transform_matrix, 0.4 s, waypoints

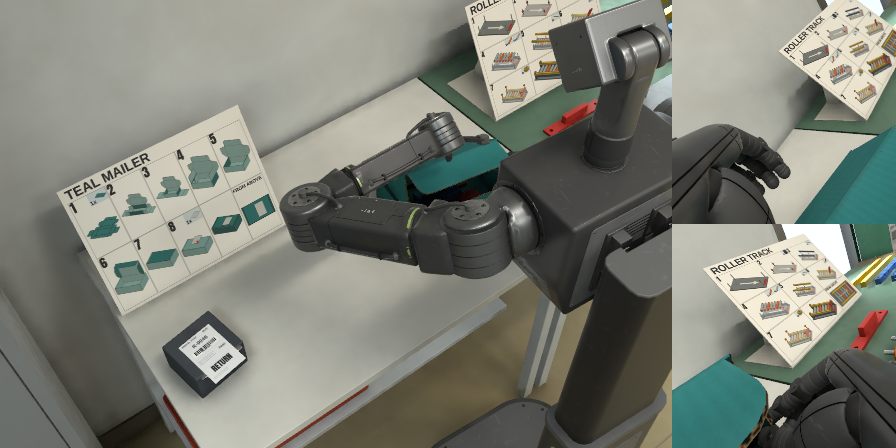R 442 -166 112, 81 39 -45, 43 -90 0, 2, tips 16 34 104, 19 50 107, 3 46 105, -10 41 102, -23 41 91. L 453 -24 238, 11 -22 -97, -88 44 -20, 53, tips 13 -7 104, 17 -72 105, 4 -72 105, -11 -73 102, -23 -73 92. Base. Camera -485 723 1391, 58 -29 -76, -50 -86 -5
right matrix: 0.403 0.435 0.805 0.442 0.196 -0.900 0.388 -0.166 0.894 0.001 -0.448 0.112; gripper: 0.002; thumb: 0.016 0.034 0.104; index: 0.019 0.050 0.107; middle: 0.003 0.046 0.105; ring: -0.010 0.041 0.102; little: -0.023 0.041 0.091
left matrix: -0.465 -0.878 0.112 0.453 -0.874 0.435 -0.217 -0.024 0.142 -0.199 -0.970 0.238; gripper: 0.053; thumb: 0.013 -0.007 0.104; index: 0.017 -0.072 0.105; middle: 0.004 -0.072 0.105; ring: -0.011 -0.073 0.102; little: -0.023 -0.073 0.092
base: 0.000 0.000 0.000

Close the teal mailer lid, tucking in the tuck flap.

right matrix: 0.403 0.438 0.804 0.443 0.196 -0.899 0.392 -0.166 0.894 0.000 -0.448 0.111; gripper: 0.000; thumb: 0.017 0.043 0.101; index: 0.018 0.042 0.105; middle: 0.004 0.043 0.104; little: -0.023 0.042 0.092
left matrix: -0.600 -0.794 0.096 0.456 -0.800 0.596 -0.071 -0.056 -0.001 -0.119 -0.993 0.217; little: -0.023 -0.075 0.091
